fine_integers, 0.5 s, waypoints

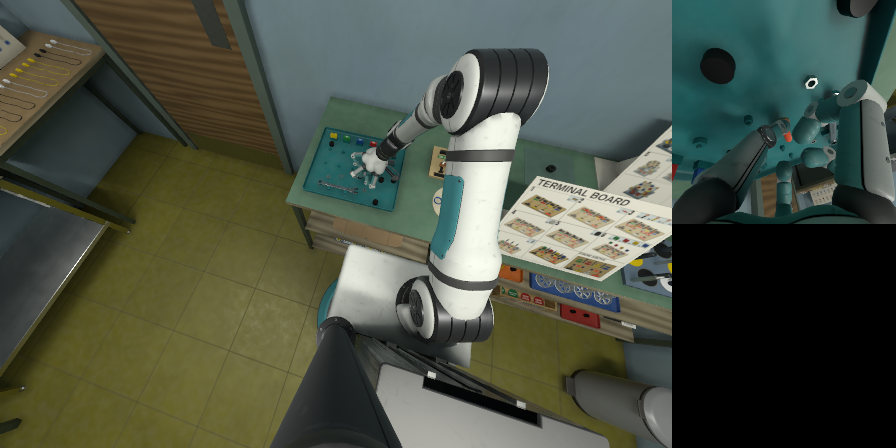R 522 251 34, -9 39 -91, -21 89 40, 20, tips 0 0 147, 25 -8 108, 16 22 108, -16 22 108, -26 -8 108. Base. Camera -4 204 818, 35 10 -93, 28 -96 0
52203,25092,3358,3493,-30069,-6336,2025,0,-32,14667,2545,-813,10821,1584,2180,10830,-1593,2193,10801,-2581,-839,10821,0,0,0

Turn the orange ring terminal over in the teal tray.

54513,27860,5358,-2180,-30260,-3888,2098,0,64,14569,2556,-813,10814,1625,2173,10832,-1595,2204,10792,-2627,-876,10853,-8,-65,-1
